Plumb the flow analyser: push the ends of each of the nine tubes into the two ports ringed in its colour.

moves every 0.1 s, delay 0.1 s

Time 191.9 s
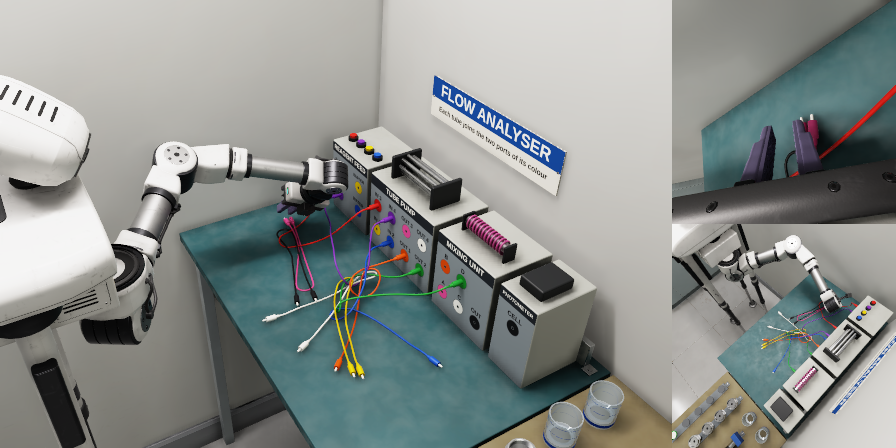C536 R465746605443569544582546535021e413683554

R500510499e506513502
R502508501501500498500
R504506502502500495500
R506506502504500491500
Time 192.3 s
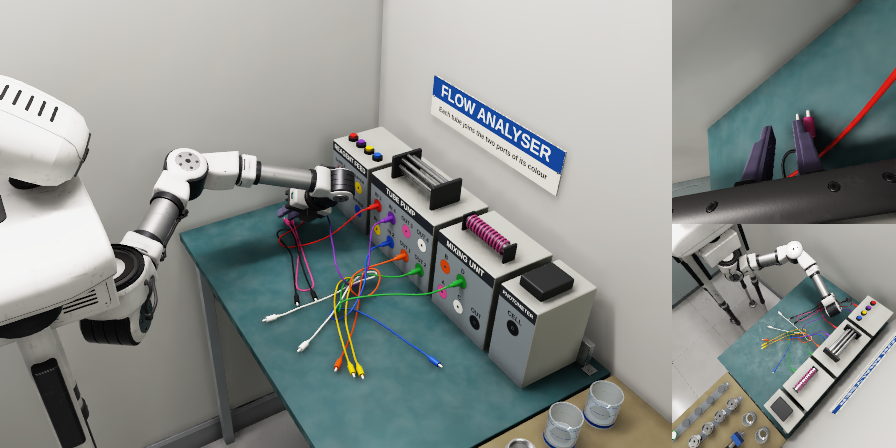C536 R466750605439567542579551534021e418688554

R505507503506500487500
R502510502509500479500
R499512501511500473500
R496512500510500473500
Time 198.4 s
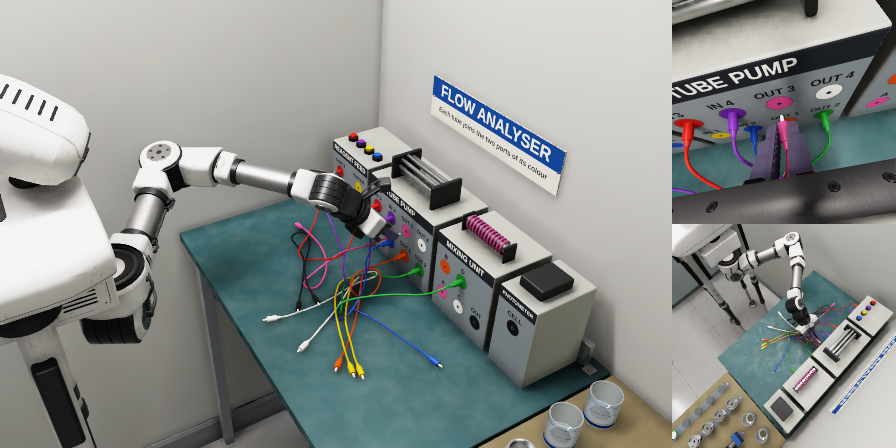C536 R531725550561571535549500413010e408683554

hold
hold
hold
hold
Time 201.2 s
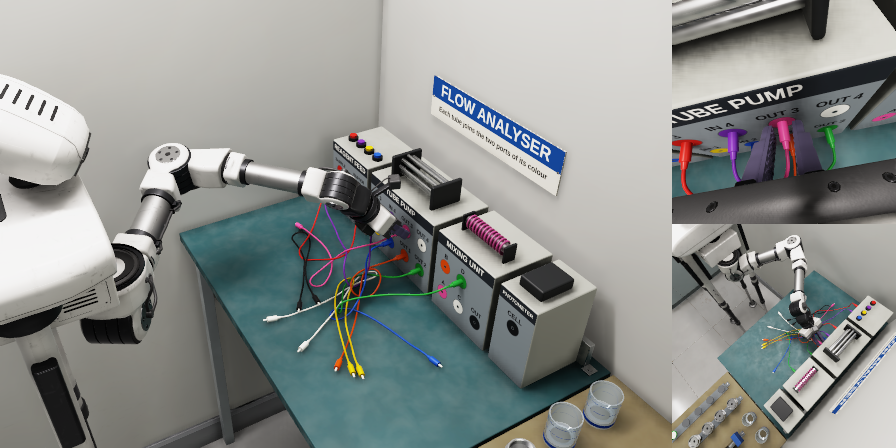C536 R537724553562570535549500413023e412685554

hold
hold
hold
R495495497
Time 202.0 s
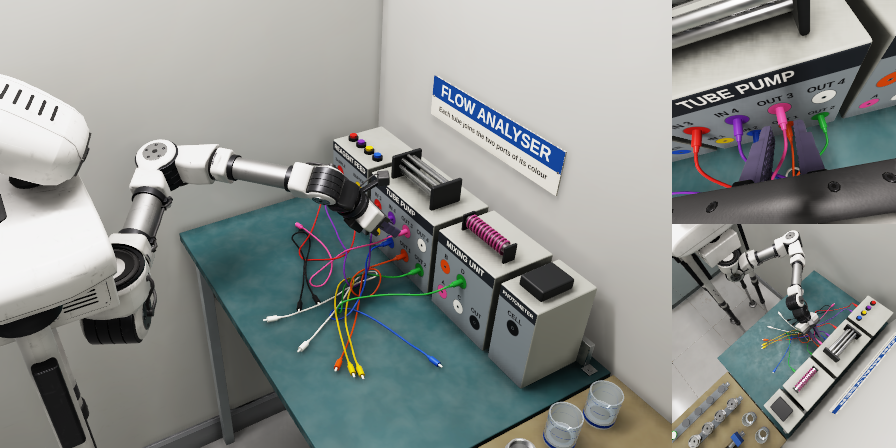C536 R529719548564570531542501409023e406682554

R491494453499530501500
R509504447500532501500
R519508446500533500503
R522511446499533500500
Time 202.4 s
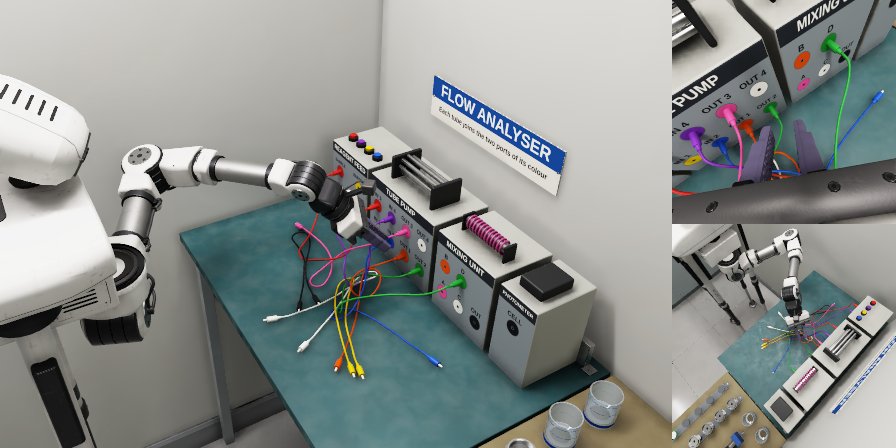C536 R527717529571571502502501400023e398686555

R522511446499532500500
R523511446500532500500
R522513447500532500500
R519520452500532501500
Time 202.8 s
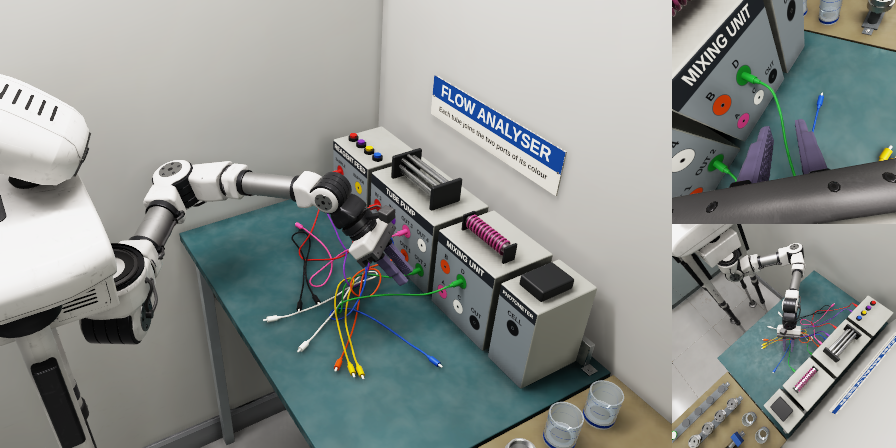C536 R536722506564571470458500409026e413696556

R515528460500530501500
R510531475500523500500
R504528489500515499500
R500517497500507499500
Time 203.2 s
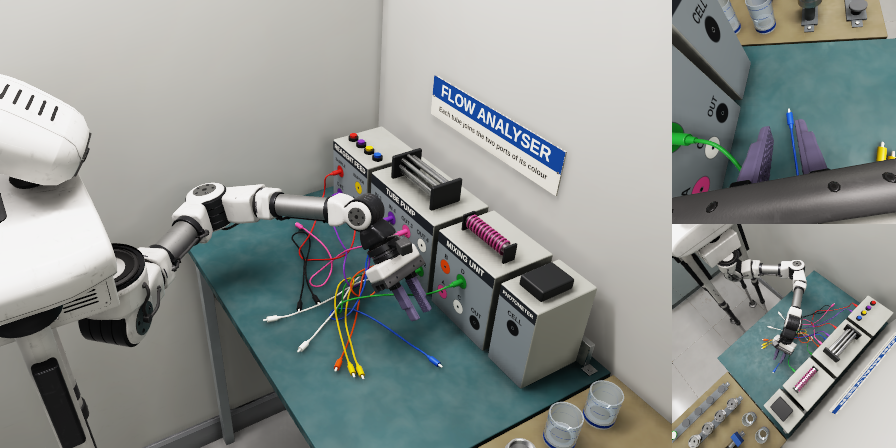C536 R542733493548571449427500431026e429708553

hold
hold
hold
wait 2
R508515492
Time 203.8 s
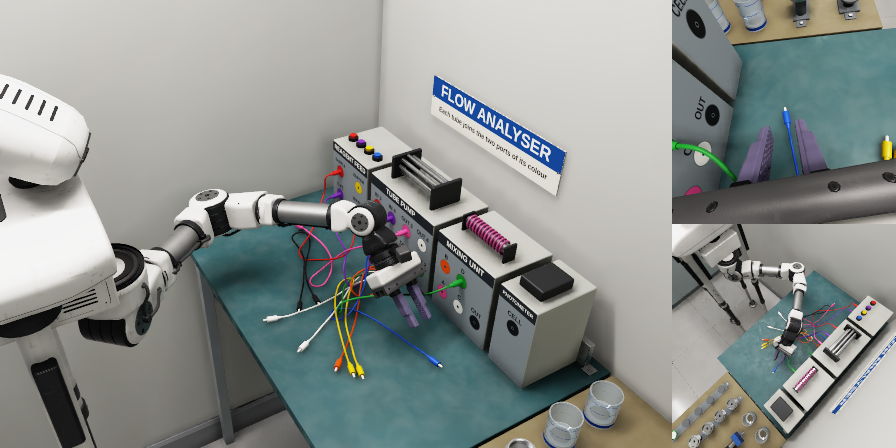C536 R542736492547571447425500434026e430712552

R516531483
R518539480
R515536483
R509526490
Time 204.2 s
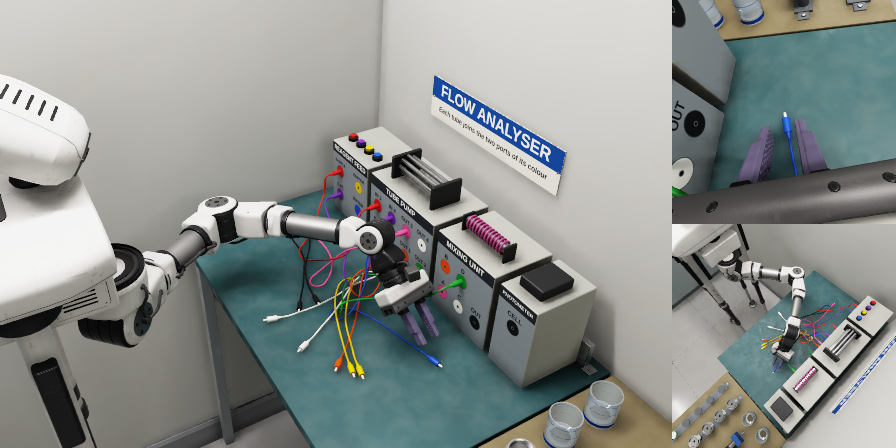C536 R547746487547571447425500434026e435716550

R504517495500500500474
R501508499
hold
hold
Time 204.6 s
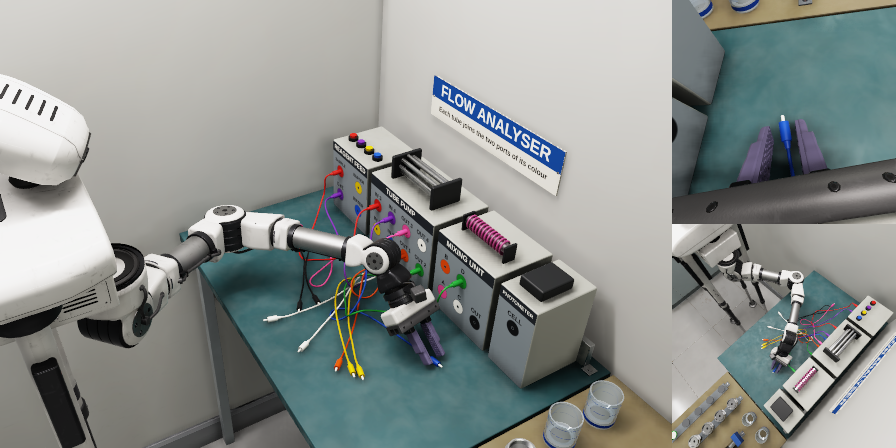C536 R549754484547571447425500434026e438719549

hold
hold
hold
hold
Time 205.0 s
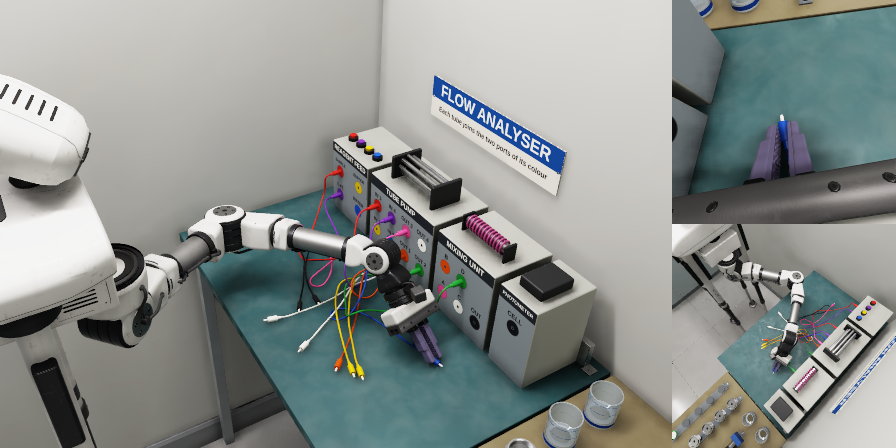C536 R549754484547571447425500434009e438719549

hold
hold
hold
hold
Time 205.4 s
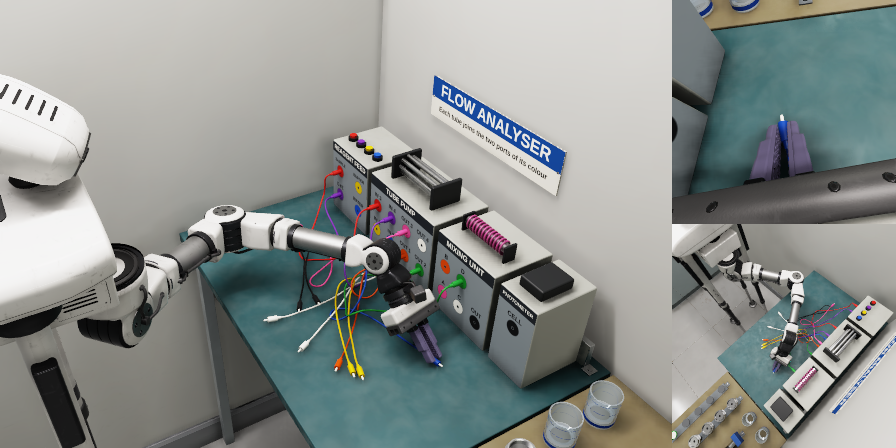C536 R549754484547571447425500434009e438719549

hold
hold
hold
hold
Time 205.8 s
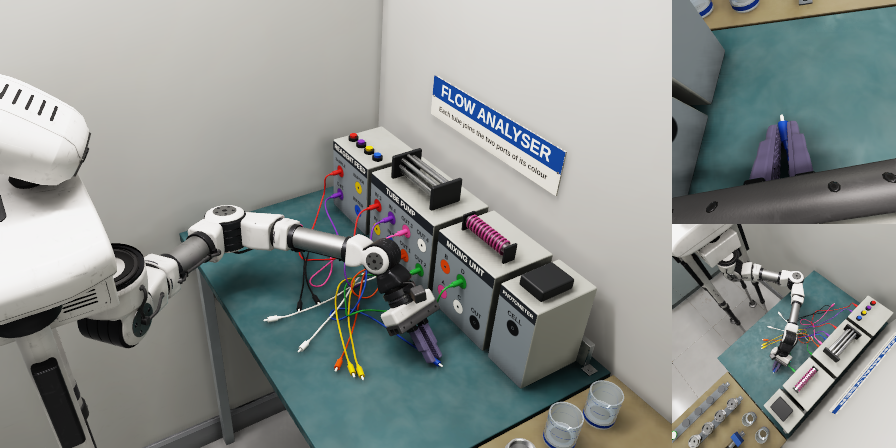C536 R549754484547571447425500434009e438719549

R496487493500497500500
R491471488500493500500
R483455487500489500500
R476447492500486500500
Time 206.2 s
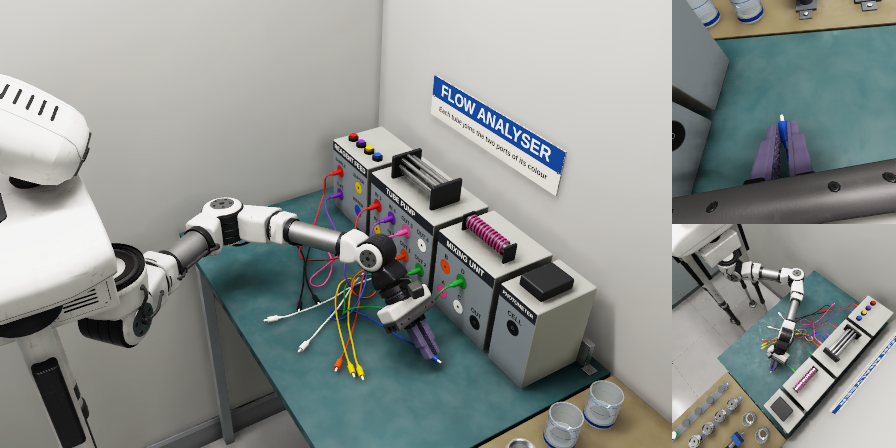C536 R547746481550571450429500429009e437715550

R469449507500483500500
R463454523500481500500
R460462535499480500500
R460468542500480500500
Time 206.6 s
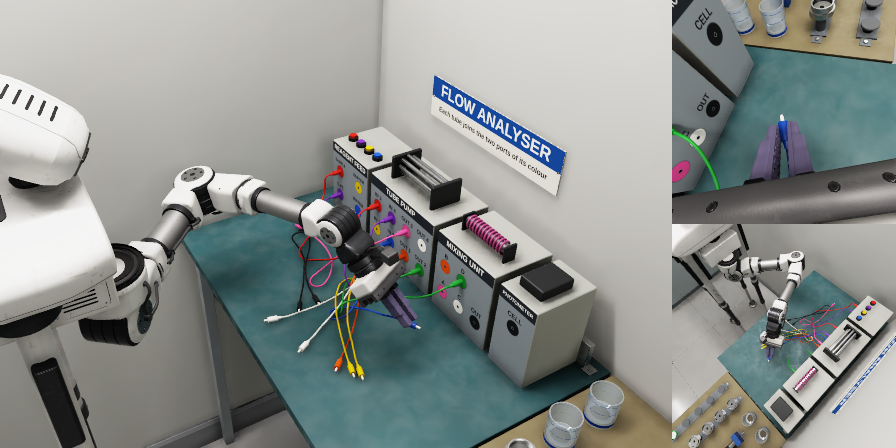C536 R533726485561571464449501414009e424698554

R462476548500481501500
R465484554500482501500
R468494558499483500500
R470502560500484500500
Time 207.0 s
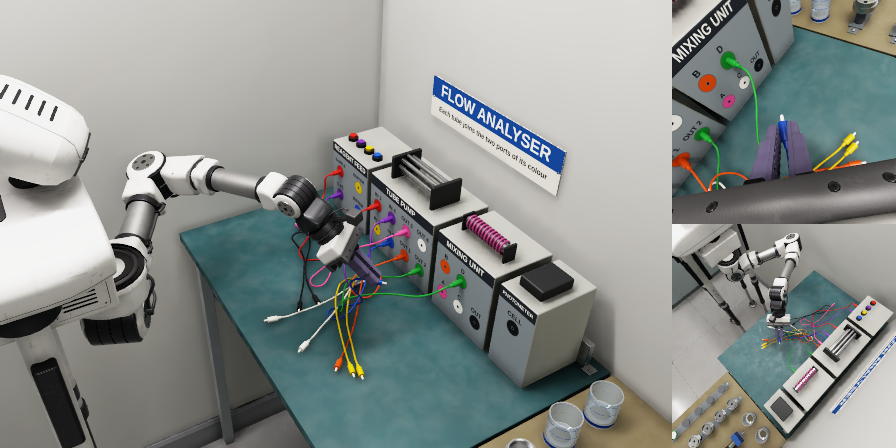C536 R518717506568571482474500404009e400690556

R471506561500485500500
R472507561500485501500
R472507562500485501500
R472507562500485500500
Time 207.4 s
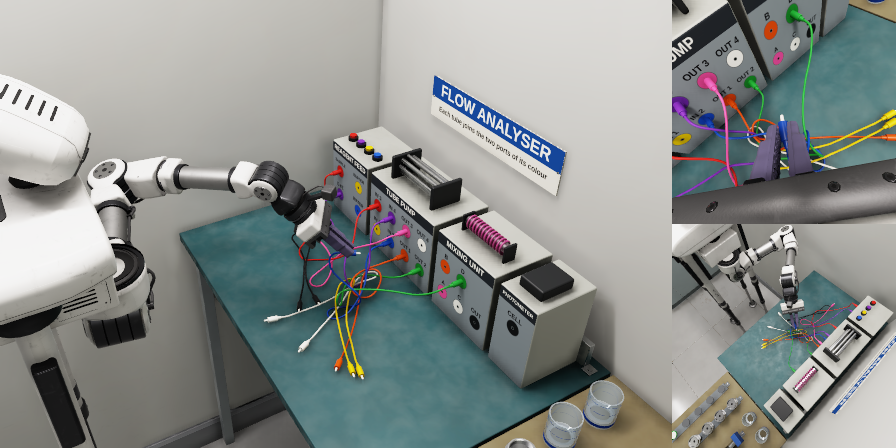C536 R506719531571571496495500400009e379694554

R472507561500485500500
R472507560501485500500
R472506561501485501500
R473507561500485500500
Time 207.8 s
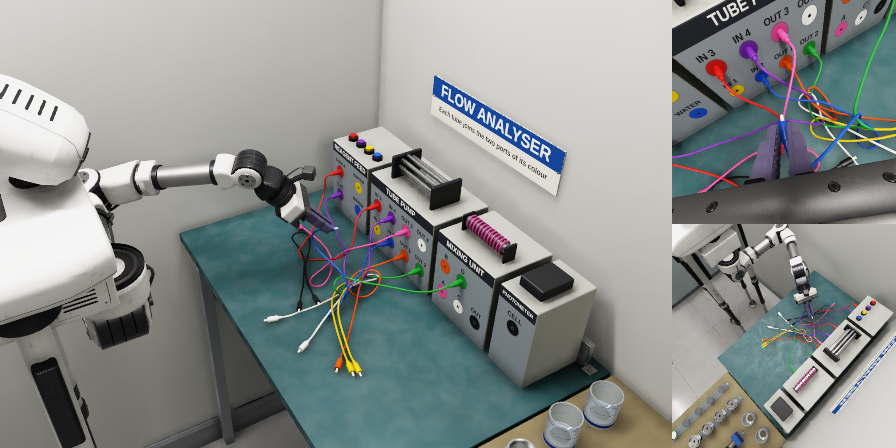C536 R494722556570571512517500401009e365697549

R480511560500484500500
R490516557501484500500
R507522547501486500500
R522526537500488500500
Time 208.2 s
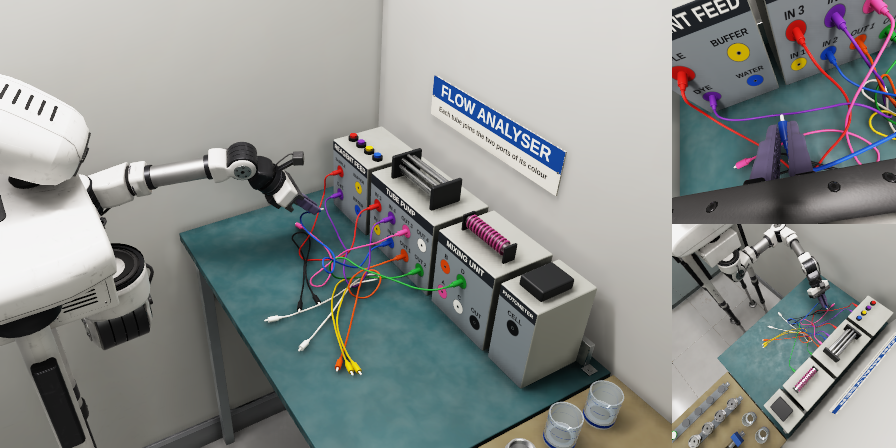C536 R487727580566571527538500407009e360700547

R532525529500491501500
R535520524501493500500
R533515519501496500500
R528512515
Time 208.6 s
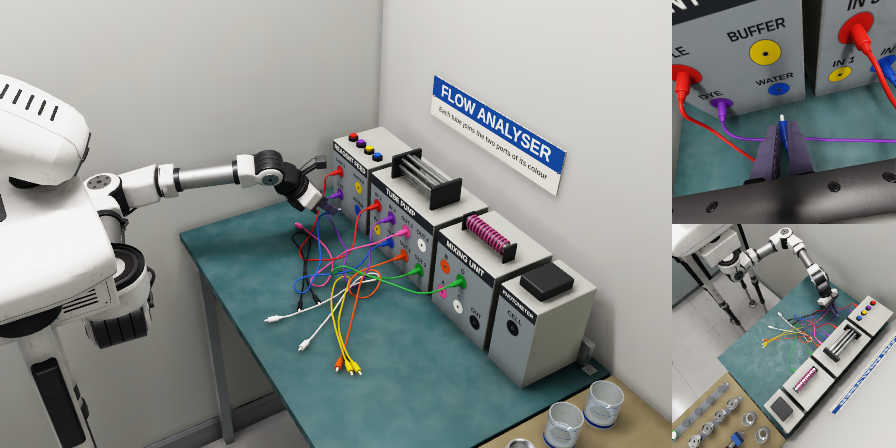C536 R499737593562571534549500413009e373702552

R518513508
R508514503
R502509500
hold
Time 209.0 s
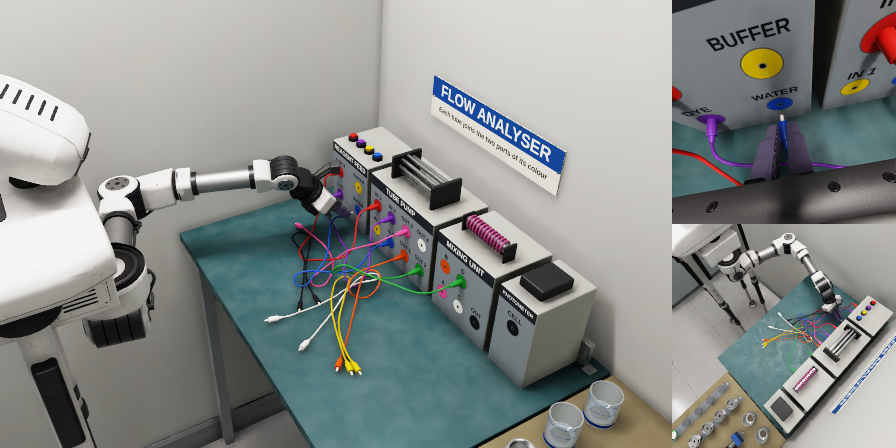C536 R505742596561571535549500413009e381705555

hold
hold
R501498500
R503497501500500501500
R506498503
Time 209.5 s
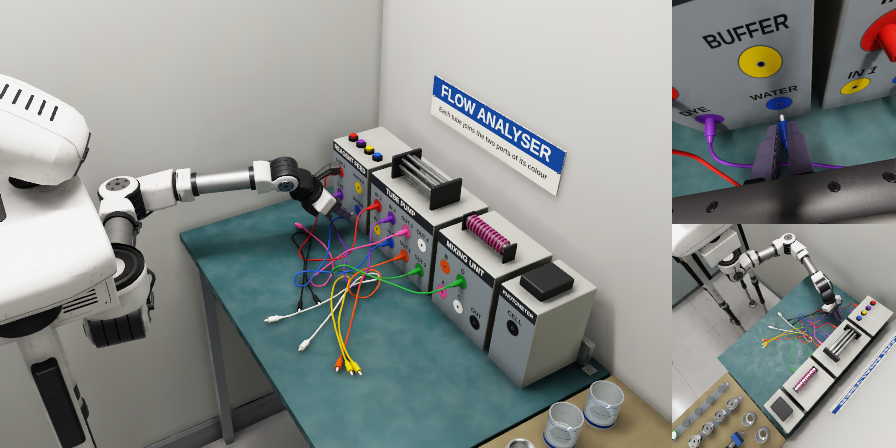C536 R506742596561571535549500413009e381705555

R508499504
R508500505
R507500505
R509500505500500499500
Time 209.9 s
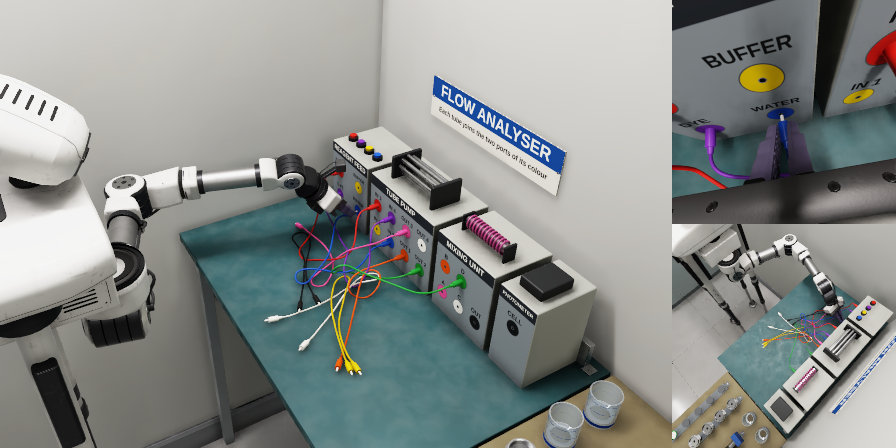C536 R509742598561572535549500413009e385705556

R511500506501500498500
R515500508502500496500
R517500510503500495500
R517500509
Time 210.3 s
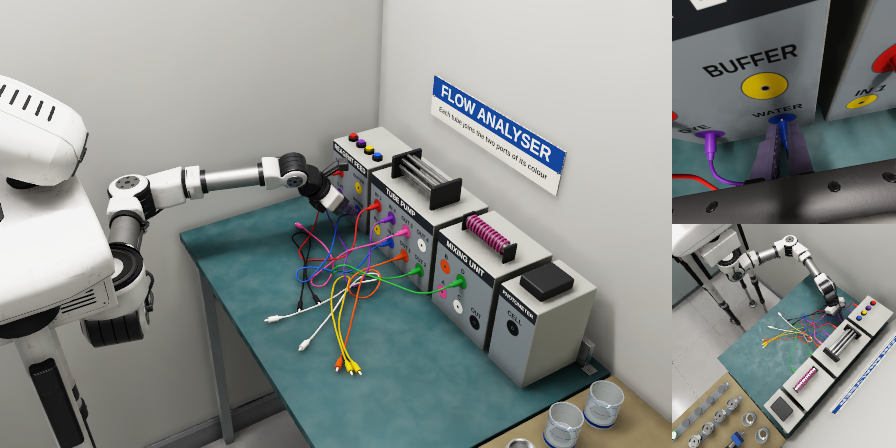C536 R510742599561572534549500413009e387705556

R513500507
R509500505
R505500503502500497500
R502500501501500499500
R499499499500500500500
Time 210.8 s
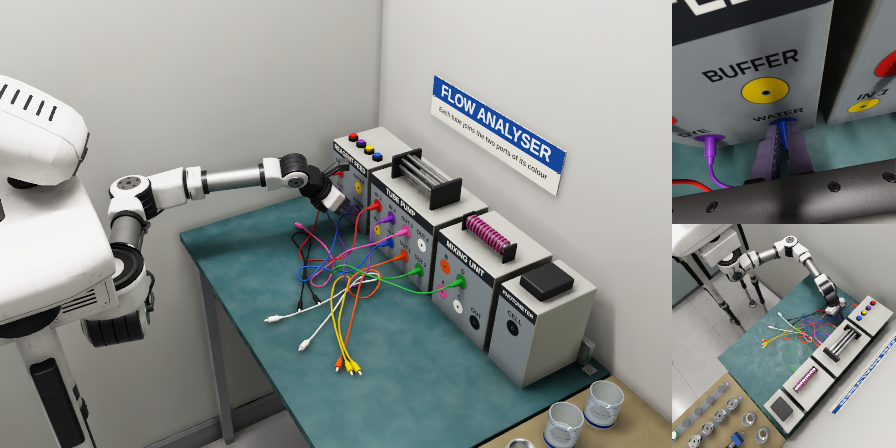C536 R511742599561571535549500413009e387705556

R499499498
hold
hold
R499499498500501500513
hold
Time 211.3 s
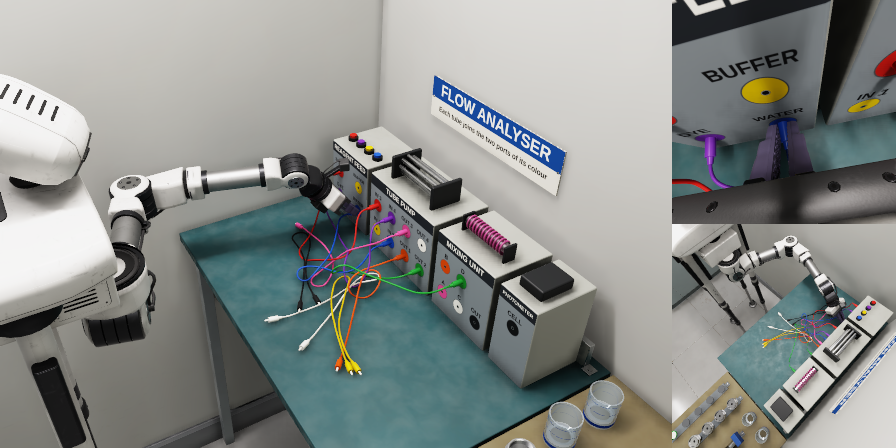C536 R511742599561571535549500413009e387705556

hold
hold
R499500500
hold
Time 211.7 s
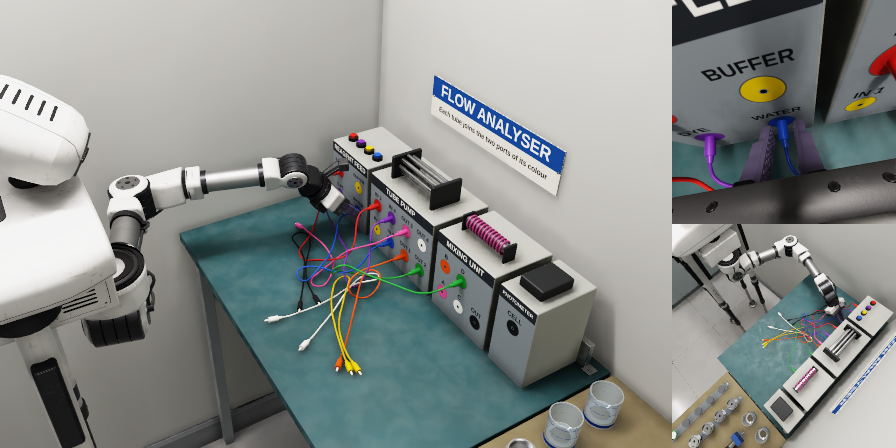C536 R510741598562571535549500413022e386705556

hold
hold
R494495497
R486488492500501500500
R471479484500506500500
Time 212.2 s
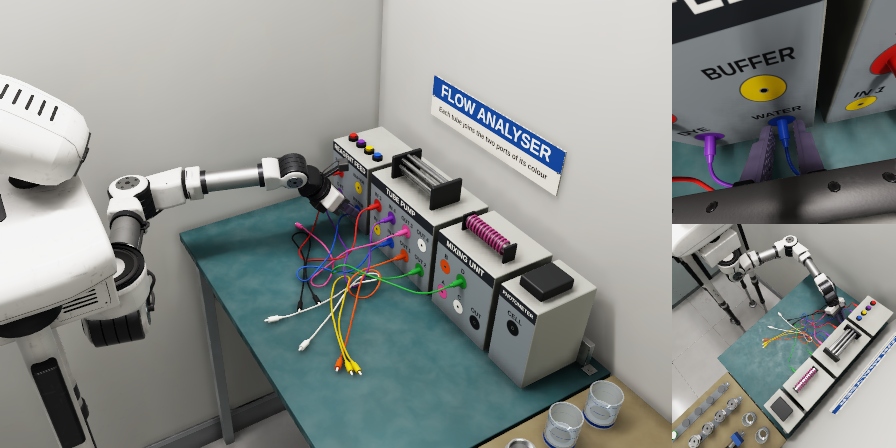C536 R510741598561571534549500413022e386705556

R459474475499513500500
R455474466499520500500
R459479460499526500500
R471488457500530500500
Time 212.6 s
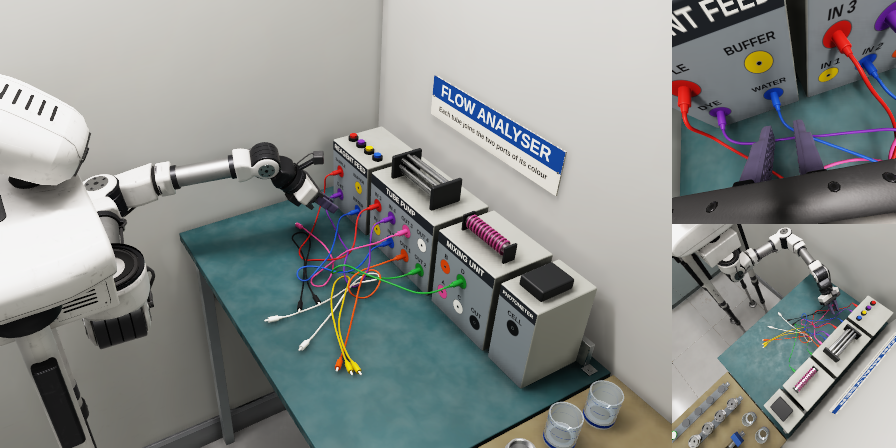C536 R495731589566571524534500406022e369703551

R483497456500533500503
R492503456499535500500
R496507457499536500500
R497508458499536500500
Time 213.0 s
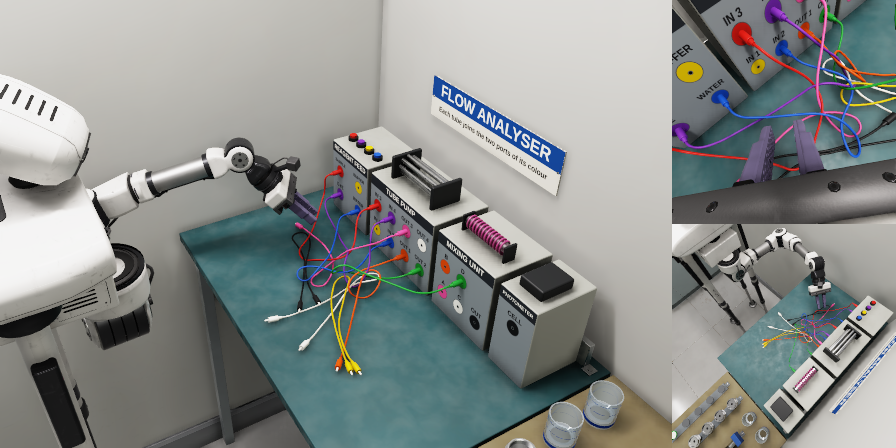C536 R486729571570571494491501400022e361710548

R497508458499535500500
R497509459499535500500
R497511460499535500500
R497517464499534500500
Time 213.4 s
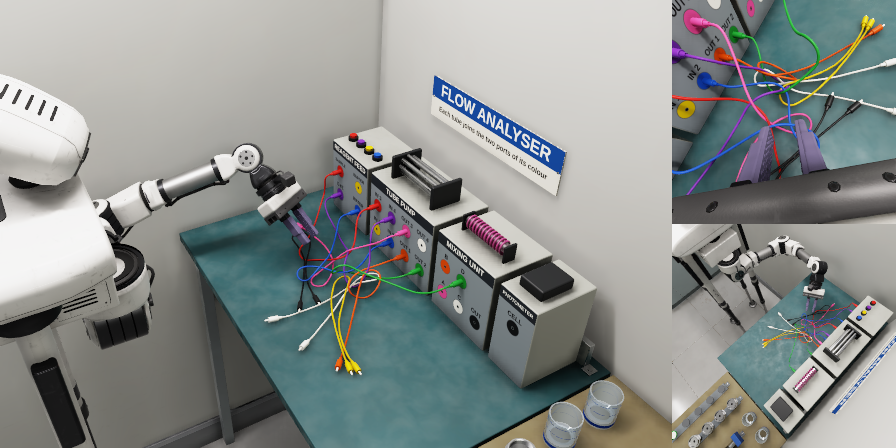C536 R485732554559571461444500417025e368718550

R497523468500533500500
R498528479500526500500
R498528489500518500500
R499519496500510501500
